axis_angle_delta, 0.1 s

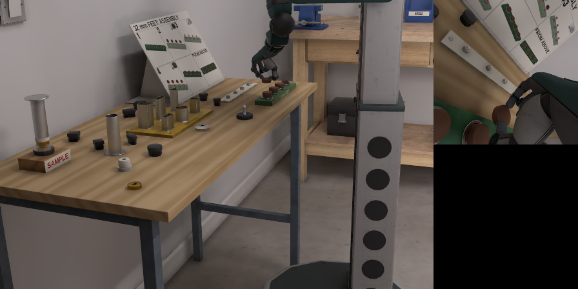R 250 -320 56, -19 -24 -95, 80 -60 0, 15, tips 17 27 107, 17 68 108, 6 45 63. Base. Camera 8 1684 504, 20 -93 -32, -98 -20 -4

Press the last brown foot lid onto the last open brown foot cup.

position: -2.5 -4.9 0.1; rotation: -0.09 0.01 -1.00 6.2; gripper: 0.0; thumb: 0.0 0.6 -0.2; index: 0.1 -0.5 -0.2; middle: 0.0 0.0 0.0
base: 0.0 0.0 0.0
